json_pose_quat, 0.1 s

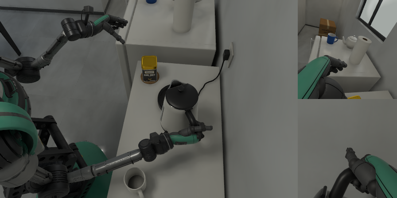R 563 -368 216, 92 39 11, 39 -92 -1, 0, tips 54 100 77, 21 38 72, 5 38 60, -12 40 64, -30 55 77. L 553 92 305, 64 -51 -58, -62 -78 -1, 96, tips 15 13 123, 21 -106 124, 4 -106 125, -13 -107 122, -27 -101 104. Camera 207 -586 927, 30 46 -84, 80 -60 -4
{"right": {"position": [0.563, -0.368, 0.216], "rotation": [0.150, -0.655, -0.129, -0.729], "gripper": 0.000, "thumb": [0.054, 0.100, 0.077], "index": [0.021, 0.038, 0.072], "middle": [0.005, 0.038, 0.060], "ring": [-0.012, 0.040, 0.064], "little": [-0.030, 0.055, 0.077]}, "left": {"position": [0.553, 0.092, 0.305], "rotation": [0.148, 0.837, -0.296, 0.436], "gripper": 0.096, "thumb": [0.015, 0.013, 0.123], "index": [0.021, -0.106, 0.124], "middle": [0.004, -0.106, 0.125], "ring": [-0.013, -0.107, 0.122], "little": [-0.027, -0.101, 0.104]}}

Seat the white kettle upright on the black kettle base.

{"right": {"position": [0.600, -0.335, 0.221], "rotation": [0.161, -0.649, -0.119, -0.734], "thumb": [0.056, 0.099, 0.078], "index": [0.022, 0.040, 0.065], "middle": [0.005, 0.039, 0.056], "ring": [-0.012, 0.040, 0.061], "little": [-0.030, 0.055, 0.076]}, "left": {"position": [0.552, 0.092, 0.306], "rotation": [0.149, 0.837, -0.296, 0.436], "middle": [0.004, -0.107, 0.125], "ring": [-0.012, -0.107, 0.122], "little": [-0.028, -0.105, 0.102]}}
